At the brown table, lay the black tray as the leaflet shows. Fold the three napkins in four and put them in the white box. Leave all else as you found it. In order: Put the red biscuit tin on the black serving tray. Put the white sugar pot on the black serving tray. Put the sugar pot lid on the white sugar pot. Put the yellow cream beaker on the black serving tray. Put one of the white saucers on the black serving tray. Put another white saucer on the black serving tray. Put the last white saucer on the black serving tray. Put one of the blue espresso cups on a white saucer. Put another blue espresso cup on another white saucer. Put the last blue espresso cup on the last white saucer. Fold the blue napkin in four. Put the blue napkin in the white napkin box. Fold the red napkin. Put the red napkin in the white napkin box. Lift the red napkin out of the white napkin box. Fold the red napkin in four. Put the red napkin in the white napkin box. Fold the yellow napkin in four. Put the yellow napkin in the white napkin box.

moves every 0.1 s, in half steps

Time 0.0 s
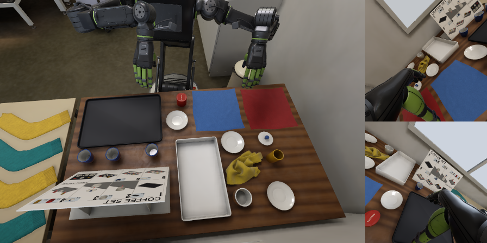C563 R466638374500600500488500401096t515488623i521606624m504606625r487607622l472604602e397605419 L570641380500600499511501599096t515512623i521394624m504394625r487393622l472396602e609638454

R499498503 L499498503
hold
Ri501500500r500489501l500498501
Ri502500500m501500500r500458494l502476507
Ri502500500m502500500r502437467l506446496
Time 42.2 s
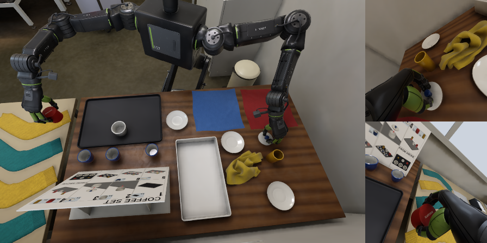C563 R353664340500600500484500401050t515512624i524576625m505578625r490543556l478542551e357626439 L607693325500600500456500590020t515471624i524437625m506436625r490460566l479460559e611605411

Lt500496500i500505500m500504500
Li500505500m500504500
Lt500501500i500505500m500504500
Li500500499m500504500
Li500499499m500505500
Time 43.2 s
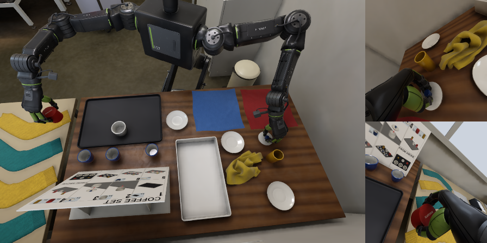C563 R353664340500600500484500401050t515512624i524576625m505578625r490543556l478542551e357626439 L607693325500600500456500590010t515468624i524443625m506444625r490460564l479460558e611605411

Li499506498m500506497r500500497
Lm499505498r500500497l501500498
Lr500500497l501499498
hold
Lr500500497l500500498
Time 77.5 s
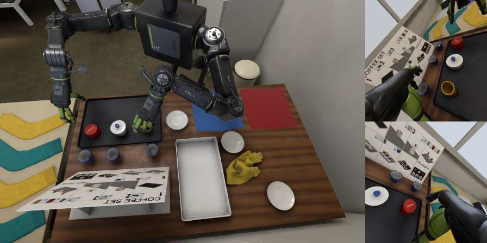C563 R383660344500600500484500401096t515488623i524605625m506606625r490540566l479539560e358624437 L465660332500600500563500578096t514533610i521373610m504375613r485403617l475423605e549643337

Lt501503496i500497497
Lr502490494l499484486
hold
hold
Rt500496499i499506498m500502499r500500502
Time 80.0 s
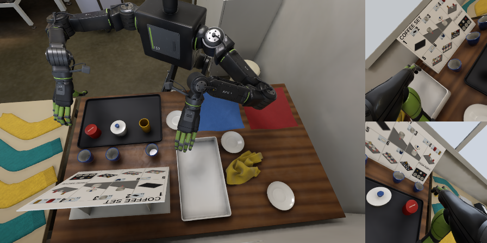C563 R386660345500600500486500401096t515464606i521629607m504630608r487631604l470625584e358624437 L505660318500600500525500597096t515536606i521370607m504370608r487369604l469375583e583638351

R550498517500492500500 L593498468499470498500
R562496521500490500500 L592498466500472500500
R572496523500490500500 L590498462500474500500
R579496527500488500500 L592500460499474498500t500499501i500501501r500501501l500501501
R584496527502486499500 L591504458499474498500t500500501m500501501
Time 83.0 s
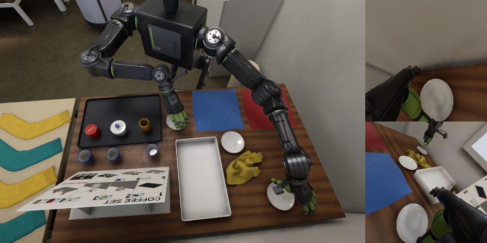C563 R494680350499600500551501414096t515473613i521624612m504624612r488626609l471621588e405630384 L609685258500600500435500576096t515532611i521375611m504374613r488374609l470378587e586639354

R497526503i500501500m500501500 L499500503
R497520503
R499514503
R499508503
hold
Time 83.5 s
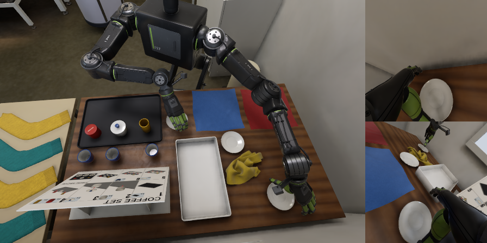C563 R494685350500600500551501414096t515468611i521625612m504625612r488626609l471621588e405634384 L609686258500600500435500576096t515532611i521375611m504374613r488374609l470378587e586639354

hold
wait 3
R496496501 L496496506
hold
hold
hold
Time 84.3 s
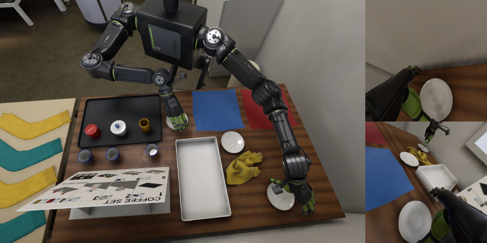C563 R493685350500600500551501414096t515468611i521625612m504625612r488626609l471621588e405634384 L608685258500600500435500576096t515532611i521375611m504374613r488374609l470378587e587639354

R499502503 L497498503i500501500m500501500l501501501
R499504503t500501500i500499500 L497502503t500499500r500501501
R501506504 L499508503
R501510504r500499501l500499501 L498512501t500499501r500502501l500501501
R501516504t500504503i500498502m500499501 L496514501t500496502i500502501m500501500
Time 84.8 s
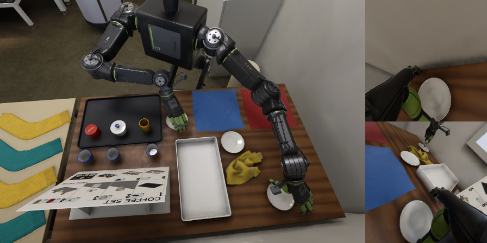C563 R494688350500600500551501414096t515469611i521624612m504625612r488625610l471621589e405635384 L608688258500600500435500576096t515531612i521376612m504375613r488375610l471380588e586640354

R501518504t500501501i500499501m500498501r500499501l500499501 L497516503t500498502i500502502m500502502r500502501l500501502
R501518504t500501501i501500500m500499501 L497518503t500498501i500501500m500501500
R500520504i500500501m500499501r500499501l501499501 L499520503t500501500i500501501m500501502r500501501l501501501
R500520504t500501501i500499501 L499516503t500500499m500501500
R501518504t500500501i500499501m500499501r500499501 L496512501t500495503i500503502m500502501
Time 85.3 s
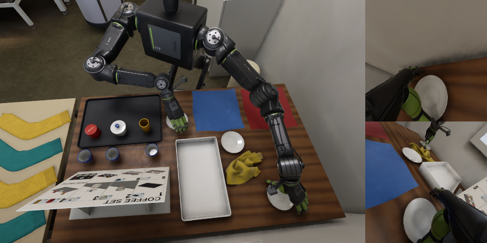C563 R494693350499600500551501414096t515471613i521623613m504624614r488624611l471620590e406638385 L608693258500600500435500576096t515529613i521378613m504377614r488377611l471381590e585642354

R501516504t500501501i500498501 L496508501t500499500i500499500m500501500
R501512504t500506503i500496502m500497501 L497504503t500496503i500502501m500501501
R499508503t500500499i500501500m500499500 Lt500492504i500504502m500503501
R499504503i500502499 Lt500490505i500506502
Ri500502499m500501500 Lt500505497i500499500m500499500
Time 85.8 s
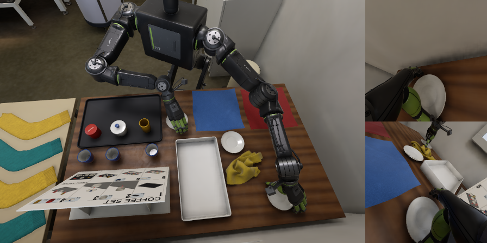C563 R495697351500600500551501414096t514473614i521622614m504622615r488623611l471619590e406640385 L607695258500600500435500576096t515519618i521383616m504380615r488377611l471381590e585643354

Li500495498
hold
Lm500499500
Rt502502502i500494504m500495504r500494504l501496504 Lt500497502i500505504m500504504r500505504l500502503
Rt502505504 Lt500495503
Rt501505503i500495504m500495504r500494504l500496504 Li500506504m500506504r500505504l501504504
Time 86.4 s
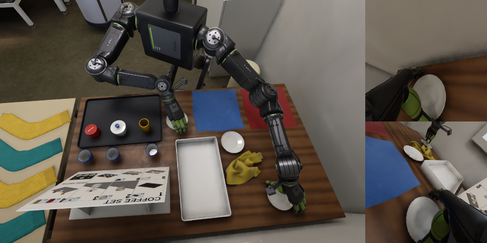C563 R495697351500600500551501414096t515473615i521619616m504620617r488620614l472617592e406640385 L607695258500600500435500576096t515527615i521380616m504380617r488379613l471382591e585643354

Rt500502501i500495503m500495503r500495503l500495504 Li500507504m500506504r500505503l501505505
Ri500495503m500495503r500495503l500495504 Lt500499501i500506504m500506504r500505503l500505504
Rt500501501i500494503m500495503r500495503l500495504 Lt500499501i500505503m500506503r500505503l500505504
Rt500503502i500496503m500495503r500495503l500495504 Lt500497502i500506504m500506503r499505503l500505503
Rt500504503i500496503m500495503r500495503 Lt500496502i500506503m500506502r499505503l500505503
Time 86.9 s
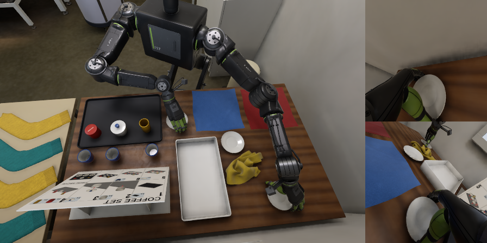C563 R495697351500600500551501414096t515478618i521610622m504611623r488611619l472609599e406640385 L607695258500600500435500576096t515522618i521390622m504390624r488388619l472391599e585643354

Rt500504503i500495503m500495503r499495502l500493504 Lt500496502i500501500m500505501r500505503l500505503
Rt500507504i500493503m500495502r499495501l500494504 Lt500494503m500505501r500505502l500504503
Ri500498501m500494501r500496501l500497502 Lt500499500i501500500m500499500r500506501l500503503
Rt500503501m500495500r500494500 Lt500495501i500504502m500499500l500503502
Rt500504501i500497501m500501500l500498501 Lt500490503i500508503m500502500
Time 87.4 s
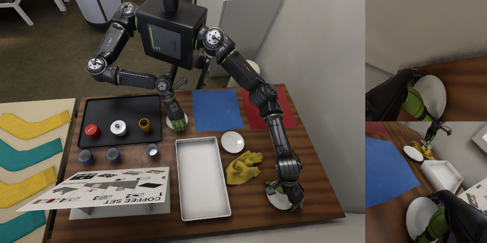C563 R495696351500600500551501414096t515481620i521609623m504605625r487604622l472602603e406640385 L607695258500600500435500576096t515519620i521391623m504393625r487396622l472397603e585643354

Rt500512504i500493502m499500500r500499500 Lt500486504i500510503m500505501r500502500
Rt500518505i500491503m500498500r500498501 Lr500503501
Rt499521506i499490503m500496500r501497501
Lt499489503m500505501
hold
hold
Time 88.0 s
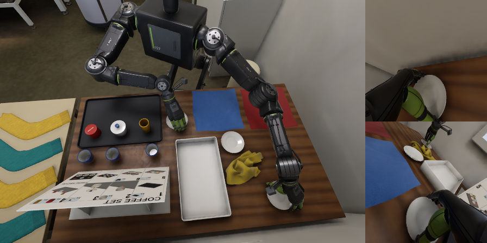C563 R495696351499600501551501414096t515483621i522608623m504604625r487603621l472600604e406640385 L607695258500600500435500576096t516516621i521392623m504394625r487397622l472400605e585643354

Rt500520505 L499498503
R499496503 L499494503
R501490502 L499490503
R500486500 L499486503
R499482503 L499478503
R499480503 L499476503t498489502r501502500
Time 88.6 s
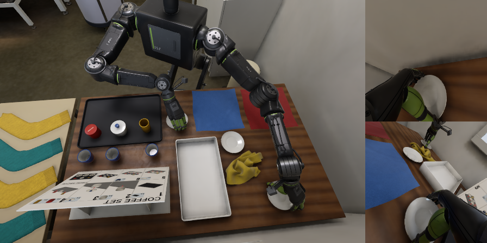C563 R495694351500600501551501414096t515491624i521605624m504602625r488601622l472600604e406638384 L608693258500600500435500576096t515516621i521392623m504394625r487397622l472400605e585642354

R497484503t500515503i500489503m500495500r500498500l500497502 L499478503
R499484503t500510501i500492501m500494500l501495502 L499480503
R499486503t500496498i500499499m500496500r500496500l500502499 L499484503t498491502i499510504r501504501
Rt500493498i500501498m500495500r500496500l500496502
Rt500495498i500501499m500495500r500496500l500495502
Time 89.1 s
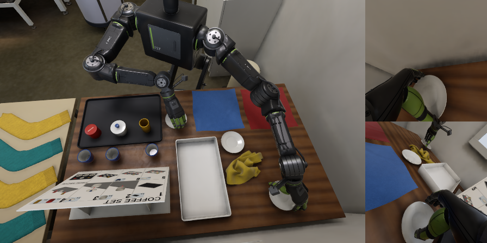C563 R495691351500600500551501414079t515501625i521595626m504595625r488596622l472597606e406636384 L607689258500600500435500576096t515516621i521392623m504394625r488397622l472400605e585641354

Rt500502499i500496500m500495500r500496500l500496502
Ri500495500m500495500r500496500l500496501
Rt500505500m500495500r500495500l500496501
Rt500506500i500496500m500495500r500496500l500494501
Rt500506500i500495500m500495500r500495500l500498500
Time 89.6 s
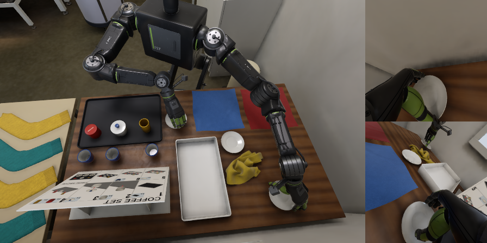C563 R495691351500600500551501414067t515506624i521589625m504587625r488590622l473585610e406636384 L608689258500600500435500576096t515516621i521392623m504394625r488397622l472400605e585641354

Rt500505500m500495500r500495500l499501499
Rt500505500i500495500m500495500r500495500l499503498
Rt500505500i500495500m500495500r500495500l499503498
Rt500504500i500495500m500495500r500495500l499504498
Rt500504500i500495500m500495500r500495500l499508498 Lt497491502
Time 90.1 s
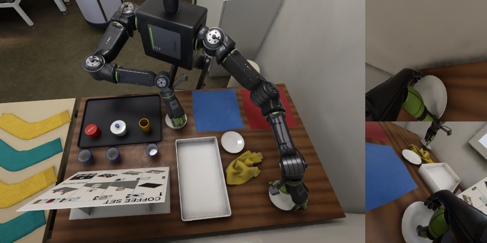C563 R495691351500600500551501414051t515514624i521581625m504579625r488582622l473582611e406636384 L608689258500600500435500576096t515516621i521392623m504394625r488397622l472400605e585641354

Rt500504500i500495500m500495500r500495500
Rt500504500i500495500m500495500r500495500
Rt500504500i500495500m500495500r500495500
Rt500504500i500495500m500495500r500495500
Rt500504500i501495500m500495500r500495500
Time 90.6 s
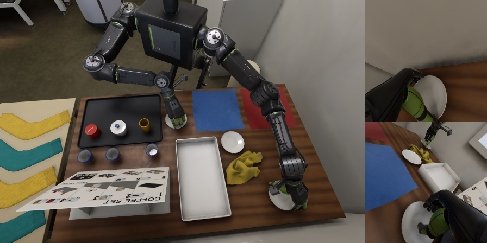C563 R495691351500600500551501414039t515519624i520574625m504572625r488575622l472590609e406636384 L608689258500600500435500576096t514516621i521392623m504394625r488397622l472400605e585641354

Rt500503500i501495500m500495500r500495500 Lt499491502i500509503
Rt500503500i500495500m500495500r499495500
Rt500503500i500495500m500495500r499495500
Rt500503500i500495500m500495500r500495500
Rt500498500i500494500m500495500r500494500
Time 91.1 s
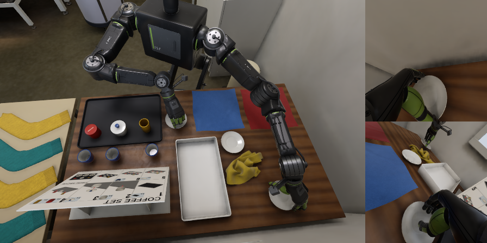C563 R495691351500600500551501414025t515524624i521565626m504563625r487566622l472590609e406636384 L608689258500600500435500576096t514516621i521392623m504394625r488397622l472400605e585641354

Ri500494500m500495500r500494500
Ri500494500m500495500r500494500
Ri500494500m500495500r500494500 Lt500491502m500505501r500504501
Ri500494500m500495500r500494500
Ri500494500m500494500r500494500
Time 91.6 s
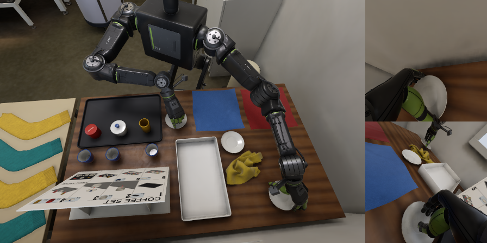C563 R495691351500600500551501414019t515521624i521556626m504555626r487556622l472590609e406636384 L608689258500600500435500576096t516516621i521392623m504394625r487397622l472400605e585641354

Rt500503500i500497500m500499500r500495500
Rt501509499i499496498m500498499
Rt500506500i500497499m500498499l501496500
Rt500505500m500498500
Rt499504501l500496500
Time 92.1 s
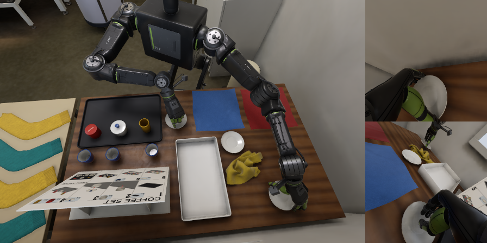C563 R495691351500600500551501414007t515528624i521550625m504551625r487551622l473586609e406636384 L608689258500600500435500576096t516516621i521392623m504394625r487397622l472400605e585641354

Rt500505500l500495500
Rt500505500l500495500 Lt497491502
Rt500506500l500495500
Rt500505500l500495500
Rt500505500l500495500
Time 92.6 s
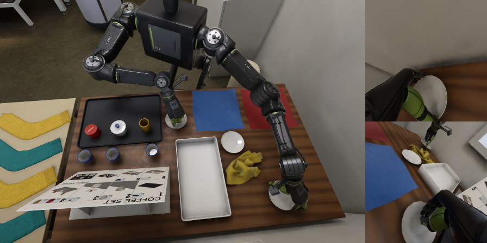C563 R495691351500600500551501414000t515536625i521550625m504551625r487551622l472579609e406636384 L608689258500600500435500576096t515517621i521392623m504394625r487397622l472400605e585641354

Rt500505500l500495500
Rt500505500l500495500
Rt500503499i500501500l500493500
Rt500500499i500502500m500502500r500502500l500496500
Rt500490500i500511501m500512501r499512501l500502500
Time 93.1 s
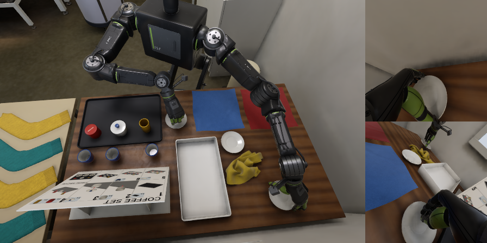C563 R495691351500600500551501414000t515540624i521552625m504551625r487552622l472570609e406636384 L608689258500600500435500576096t515517621i521392624m504394625r487398622l472400605e585641354

Rt500492500m500511500r500511500l500497500 L499500503
Rt500480500i500521500m500520500r500520500l500508500 L499502503
Rt500493500i500508499m500508499r501508499l500499500 L497506503
Rt500485500i500515499m500515500r500515499l501511500 L497508503
Rt500478500i500521500m500518500r500518500l500518499 L497508503
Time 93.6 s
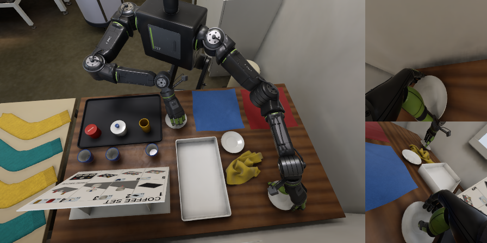C563 R495691351500600500551501414034t515523625i521572625m504572625r488572622l472575610e406636384 L607692258500600500435500576096t515517621i521392624m504394625r487398622l472400605e585642354

Rt500472500i500531500m500527501r500531500l499527494 L499508503
Rt500467495i500535493m500533496r500535495l499529487 L499506503
Rt500470490i499529487m500534489r500529491l500525484 L500504504
Rt500476489i499518489 L500502504
Rt498487492m500512492r500510494 L500500504
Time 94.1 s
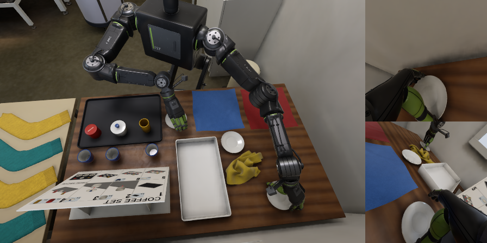C563 R495691351500600500551501414096t515476617i521618617m504619617r487617615l472615594e406636384 L608694258500600500435500576096t515517621i521392624m504394625r487398622l472400605e585642354

Rt500494496i500504496r500507496l500504496 L499500503
Rm500502499l499504496
Rl499503497
hold
hold
Lt500495501i499505501m500502500r501502500l500499500
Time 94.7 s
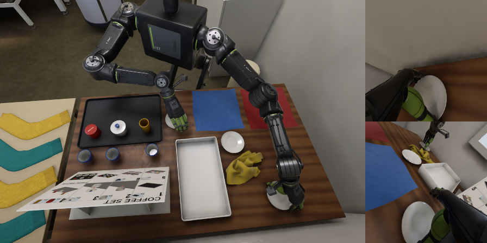C563 R495691351500600500551501414096t515470613i521622613m504624614r487624611l471619591e406636384 L608694258500600500435500576096t514517621i521392623m504394625r487397622l472400605e584643354

Lt501500500i500499500m500500501r500501500
Lt500502499i500498499m500498499r500498500l500499499
Lt499504498i500496498m500496498r500496499l500497498
Lt499506496i500491494m500492494r500489495l500488492
Lt500508494i500490493m500488492r500485492l500488492
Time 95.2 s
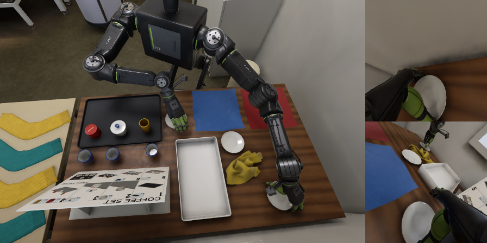C563 R495691351500600500551501414096t515470613i521622613m504624614r487624611l471619591e406636384 L607695258500600500435500576096t514521619i521389622m504391624r487394621l472397603e584643354

Lt499504496i500493495m500491494r500490494l500490493
Lt501501498i500498498r500494496l500495495
Lt501499501m500499500
hold
hold
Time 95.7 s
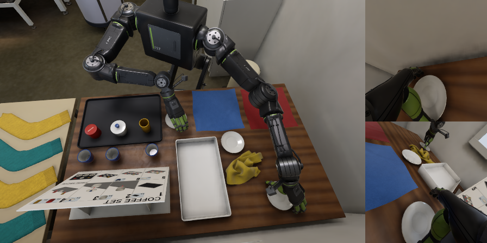C563 R495691351500600500551501414096t515470613i521622613m504624614r487624611l471619591e406636384 L608695258500600500435500576096t515525616i521381616m504380617r487380613l473386595e584643354

hold
hold
R498500505 L500498504
R496504506 L500502504497500499500
R494506507t500501500i500502499l500501499 L498502505
R495508509i500500501 L498502505
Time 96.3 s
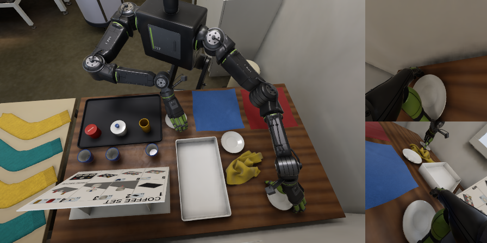C563 R494692352500600500551500414096t515470613i521623612m504624614r487624611l471619590e405637385 L608696258500600499435501576096t515525616i521381616m504380618r487380613l473387595e585643354

R495510509i500501500r500499500l501500500 L500502504499500498500
R496512506497500499500t500503501i500499500m500499500l500499500 L500502504
R497512503t500502501i500497502m500498502r500498501l500499501 L499500503497498499500
R497512503t500500501i500498501m500499500
R499512503497500499500t500499500i500498502m500498502r500498501l500501500
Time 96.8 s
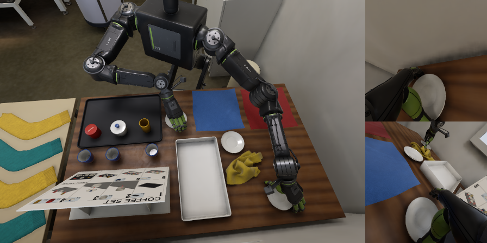C563 R493696352500600499551499414096t515472614i521621614m504622615r487622612l472617592e404639385 L608697258502600498434503575096t515525616i521381616m504380618r487380613l473387595e586644355

R499512503t500498499i501500500m500499501r500499501
R499508503t500504502i500497502m500497502
R499504503499500498500t500501500i500499500m500499500
R499502503t500505502i500498501m500498500
Rt500499500i500501500m500501500
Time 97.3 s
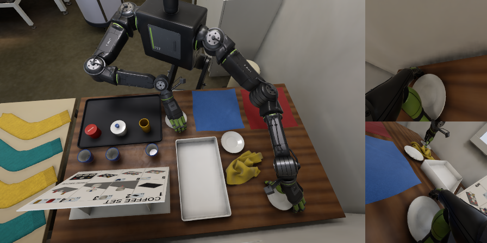C563 R493698352501600498551498414096t515475615i521619615m504620616r487621613l472617592e404641386 L608697258501600498434503575096t515525616i521381616m504380618r487380613l473387595e586644355

hold
Rt500498499
hold
Rt500502502i500495504m500494504r500495504l500497503 Lt500498502i500503503m500506504r500504503l499508506
Rt500505503 Lt500495503l499512508
Ri500494504m500494504r500495504l500497503 Lt500494503i500505503m500506503r500504503
Ri500492504m500495503r500494504l500496503 Li500507504m500506503r500505503l500505503
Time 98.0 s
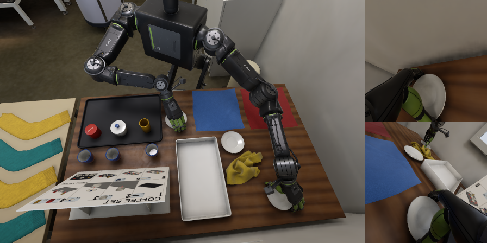C563 R493698352501600498551498414096t515478617i521614620m504614621r487616617l472614595e404641386 L608697258501600498434503575096t515520619i521386619m504387621r487384617l473401605e586644355

Rt500502501i500493504m500495503r500493503l500495504 Lm500505503r500505503l500505503
Rt500502501i500494503m500495503r500493503l500495503 Lt500503498i500505503m500504503r500505503l500505502
Rt500503502i500498501m500495503r500494502l500495504 Lt500504498i500506503m500505502r500504503l500503502
R499500503t500503502i500500499m500495502r500496502l500495504 Li500501500m500506501r500505502l500503501
Rt500498499m500494501r500497501l500495503 Lm500506501r500505502l500510502
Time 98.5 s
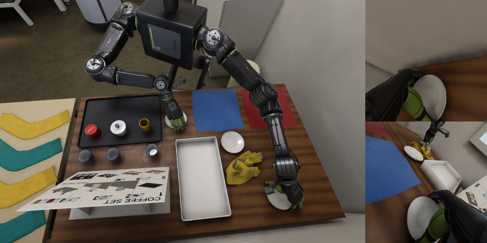C563 R493698352501600498551497414096t515481619i521610622m504609625r487606621l471606601e404641386 L608696258502600497434503575096t515523617i521392623m504394625r487393621l473409608e586644355

Rm500493501r500494500l501495503 Li500498499r500505501l500506502
Ri500502499r500495500 Lm500506501r500506500l500499500
R499500503500500500500r500495500l500499501 Ll500495499
Ri500502499r500501500 Lr500505500
Rm500494500l500499501 Lm500506500r500505500
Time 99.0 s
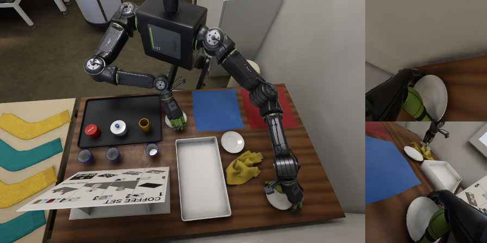C563 R493698352502600497551497414096t515478618i521612620m504605625r487601621l472602603e404642386 L608696258502600497434503575096t515523617i521390622m504397625r487401622l473410609e586644355

Rl500497502 Lr500506500
Ri500501499m500494500 Lm500506501r500505500
Rm500493501l500497502 Lm500506501r501500500
Ri500502499l500496502 Lr500499500
Rt500502501i500502499m500498501l500502499
Rt500508503i500499501m500497501l500504498 Lt500496501i500503501m500501500r500498500l500491496
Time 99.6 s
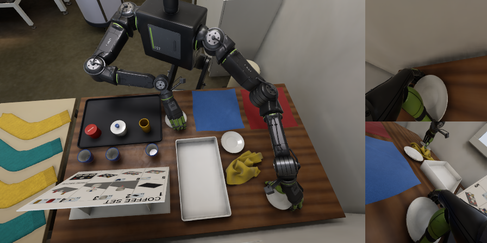C563 R493698352502600497551497414096t515479618i521614619m504601625r487602621l472599605e404642386 L608696258502600497434503575096t515523617i521390622m504400625r487403621l473409609e586644355

Rt500514505i500495502m500495501r500499500 Lt500490503i500506502m500503500
R499502503t500516505i500493503m500493501 Lt500485505i500509503m500505501
Rt499513503m500491501r500497501 Lt499486505i500508503m500508501r500501501l499497499
Rt498512503i500495502m500488501r501494501 Lm500509501r500503501l499494497
Lt499489503m500510501r500505501
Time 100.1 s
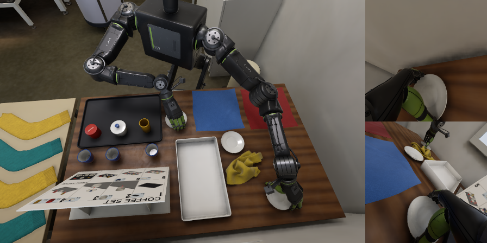C563 R493698353501600498551497414096t516485621i521609621m504603625r487603621l472601604e404641386 L608696258501600498434503575096t516518620i521392623m504398625r487401622l472397603e586644355

Li499509503r501504500l501500500
Lt498490502l500501500
hold
R500500500 L501498502i500510503r500502501l500501501
R500498500t497511502m501488501 Lt497491502i500511503l500502501
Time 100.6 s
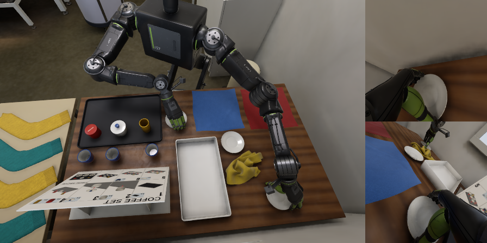C563 R493697353501600498551498414096t516484621i521608622m504602625r487602621l472601604e404641386 L608696258501600498434502575096t516517620i521392623m504398625r487401622l472400605e586643355

R500494500 L501494502
R499490503 L499488503r501504500l500499500
R499486503 L499484503
R499482503t495510502i499496501m501487501 L499480503
R499482503 L499480503t496491502r501502500l500501501
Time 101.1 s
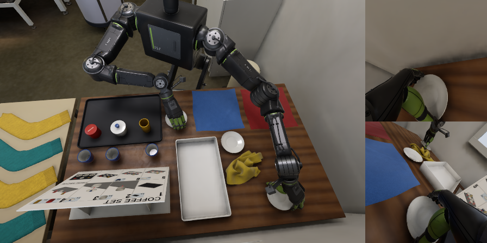C563 R493695352501600498551498414096t516484621i521608622m504602625r487603621l472601604e404640386 L608694258501600498434503575096t516518620i521393623m504399625r487402621l472401605e586643355

R499486503 L500482504
R499490503 L500488504
R499492503 L499492503
Rt496509502 Lt497492502r500502501l500499499
hold
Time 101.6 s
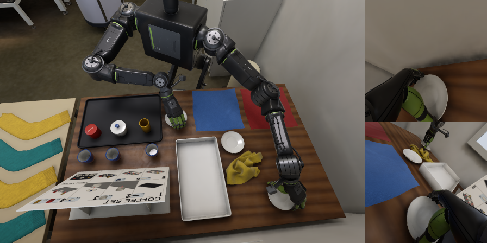C563 R493693352501600498551497414096t515483621i521608622m504602625r487602621l472601604e404639386 L608692258501600498434503575096t515518620i521393623m504399625r487401622l472401605e587642355

Ll500494497
Li500508502r501504501l500493496
hold
R499496503t498510502i499497501m501488501 L499492503t498492501l500501501
R499494503 L499490503r500503500l499502501
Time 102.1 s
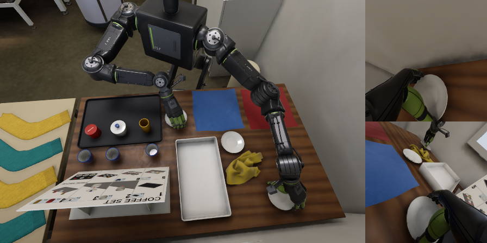C563 R493693352501600498551497414096t515483621i521608622m504602625r487602621l472601604e403639386 L608692258501600498434503575096t515518620i521394623m504399625r487402622l472397603e587642355

R499490503 L500488504
R499486503 L500486504t499492502l500498499
R497484508500502500500 L499482503r501502500l500496498
R493484514r501494502 L497478503
R488484520498504501500 L497472503i499508502l501500500
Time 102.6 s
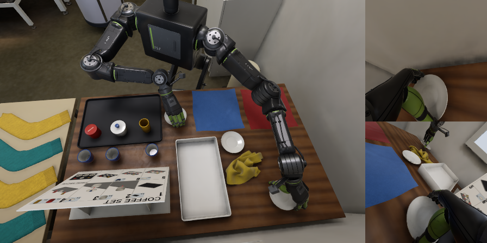C563 R492690354501600498550498414096t516484621i521608622m504602625r487602621l472601604e403637386 L608689258501600498434503575096t516519619i521394623m504399625r487402622l472395602e587641355

R484484526500508500500 L497470503
R480484531500510500500 L497470508500502500500
R473486536500512500500 L495470510
R465488537500514500500 L491472516500504500500
R458492536501516502500 L485474523500506500500
